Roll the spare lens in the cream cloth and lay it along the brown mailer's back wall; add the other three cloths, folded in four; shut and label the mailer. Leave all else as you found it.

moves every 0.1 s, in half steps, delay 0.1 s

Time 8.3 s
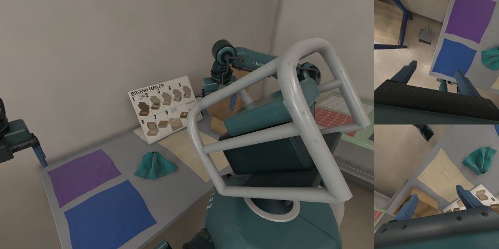C531 R525581407500598519401503486093e596550406 L399581331487598511572502570093e422564261

R465548493494468497494 L559548548495512494495e499496528
R465548495494470499500 L559548548495514494500e499496530
R467548495494470499495 L561548548495514494494e498498536
R465550493494468499500 L561550550495512494500e498498542
R465550493494468499495 L561550548493512495495
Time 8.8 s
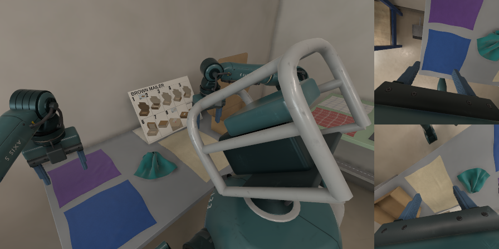C531 R516594405499599512410504457077e589554411 L416594345492599508580501560076e421564270

R467548493494468499500 L561548548496512496500
R467548495492468497494 L561548550496512496494
R467548495492470497500 L559548548495512494500
R467548495494470499496 L557548547495512494496e508502558
R469544495494472499500 L553544543496510496500e509500553
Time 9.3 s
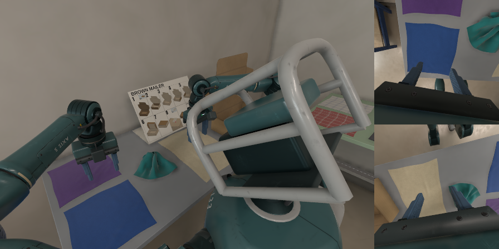C531 R506608403499600504427502431066e580559416 L432608359497600503586501551065e421564284

R475536494496476498500 L546536538496508496500e509504549
R479528496496482500500 L535528529498508496500e508506537
R488520497498488500500 L524520518500506498500
R494510499 L513508509
R498502500500498500497
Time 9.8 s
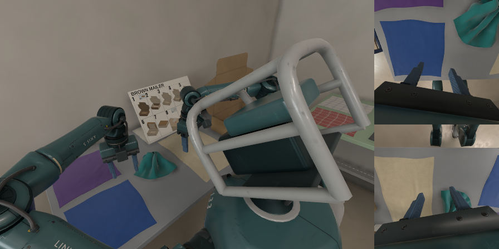C531 R500617402500600500443500418062e574563419 L444617368500600500590500544061e423565296

R500498500500500500497 L500500500
R500500500500500500500
R500500500
hold
hold
L497510514500502500495
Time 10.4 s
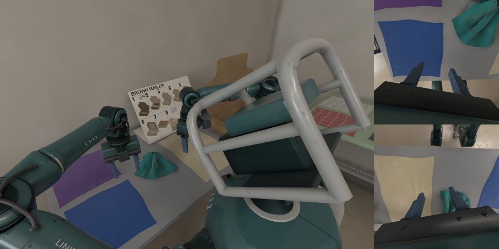C531 R500618402500600500444500417059e573564419 L444618369500600500590500544061e423565296

L497520532500502500487
L497534551498502500500
L496544565500504500489
L497550573
L495548573500504500493
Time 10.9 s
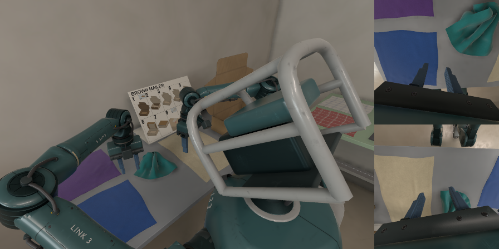C531 R500618402500600500444500417059e573564419 L443626381500600500591500541041e425569306

L495548575502504500500
L495550573502504502496
L498556564
L499558552502502500500e529534547
L500552538502502500500
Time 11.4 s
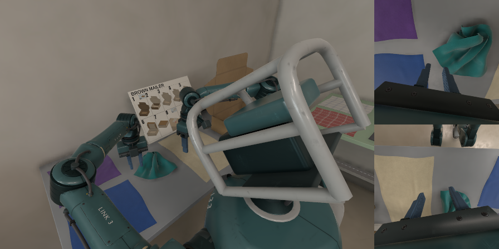C531 R500618402500600500444500417059e573564419 L442641400500600499592500538029e433579324

L500538522
L499522510
hold
L500500500
hold
hold
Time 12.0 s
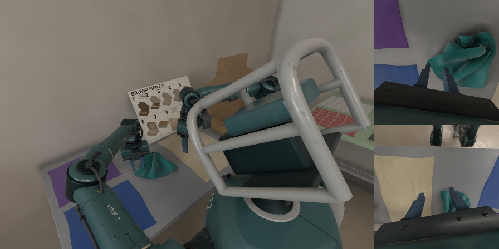C531 R500618402500600500444500417059e573564419 L442648404500600500593500538029e437584330

L500502500
L500506500
L500512500
L498516500
L498516500
L500516500
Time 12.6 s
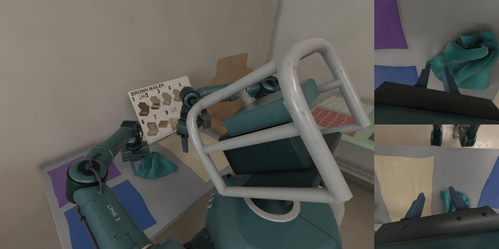C531 R500618402500600500444500417059e573564419 L442650404500600500593500538029e436586330

L500516500
L500516500
L498512500
L498508500
L500504500
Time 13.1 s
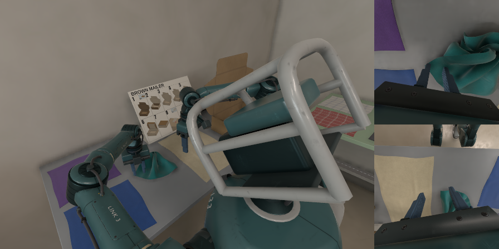C531 R500618402500600500444500417059e573564419 L442654404500600500593500538029e436588330

L500504500
hold
hold
L500504500500500500495
R500500500
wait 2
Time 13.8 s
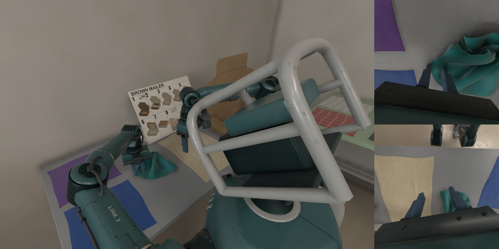C531 R500618402500600500444500417059e573564419 L442654404500600500593500538025e436588330

L500504500500500498495
hold
hold
hold
L500504500500500500495
hold
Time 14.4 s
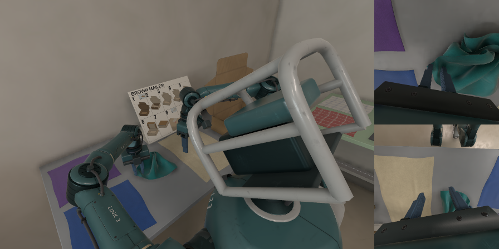C531 R500618402500600500444500417059e573564419 L442654404500600500593500538020e436588330

hold
hold
L502504500500500500495
hold
hold
hold
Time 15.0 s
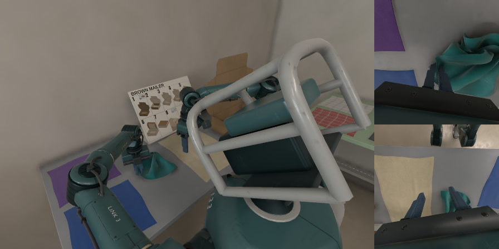C531 R500618402500600500444500417059e573564419 L442654404500600501592500538010e436588330

L500504500498500498497
hold
L502504500500500500500
hold
L500504500500500500495
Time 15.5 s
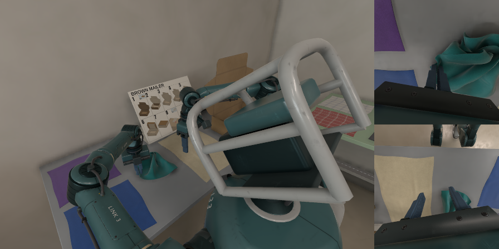C531 R500618402500600500444500417059e573564419 L442654404500600500592500538004e436588330

hold
hold
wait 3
R498504502500502500500 L500496498
R494508505500506500497 L500490496
R493512507500510500500e494496499 L500480496
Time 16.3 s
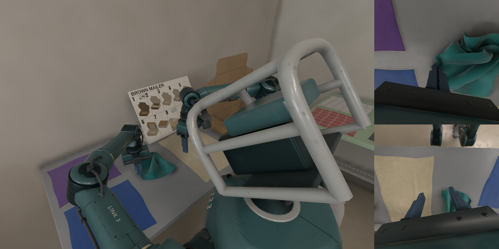C531 R499618402500600500443500418058e573564419 L442654404500600500592500538002e436588330

R491514507500514500497 L499474494
R487516507500518500500 L497472492500498500500
R485520510500520500497 L497472490500494500500
R485522510500520500500 L497476488500492500500
R487520509500518500497 L497482486500490500500
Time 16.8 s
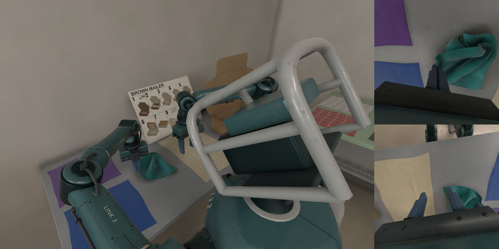C531 R496623404500600500431500428050e570564419 L441647402500600500591500541002e435584328

R485520510500518500500 L497488486498486500500
R485522510500520500497 L496490484498486498500
R485522512500520500500 L496492484500486498500
R485520512500520500496 L496490484500486500500
R487520509500520500500 L496490484500486500500
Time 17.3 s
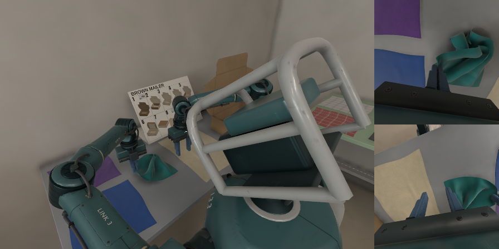C531 R492628407500600500418500442040e566566419 L440643398500600500586500552002e432581324

R487522509502520500497 L496492484500484500500
R485520510502518500500e486500497 L497492486500484500500
R485520510500518502497e486500497 L497492486500486500500
R485520510500520502500 L497490486500486500500
R487520509500520500497 L497490486500486500500
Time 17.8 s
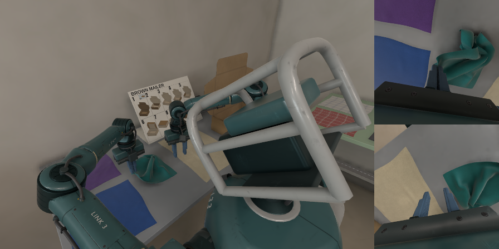C531 R488634410500600500409500458034e562567419 L439641394500600500577500563002e430578320

R487518509500518500500 L497492486498488500500
R489516507500514500500 L497494488498488500500
R493512507500510500500 L497494492500490500500
R494508505500508500500 L499496494
L500498496500498500500
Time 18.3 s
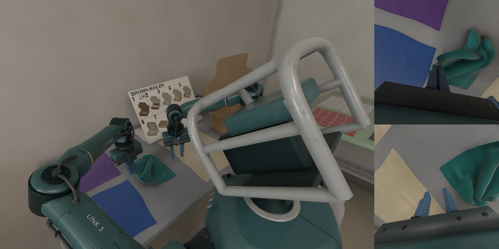C531 R485639412500600500404500472031e559569419 L439639391500600500570500571002e428577317

hold
R500500500 L500500500
hold
hold
R495504492500506500500 L500500500504500498500
R492508485500512500500 L500500500507500493500e490500485
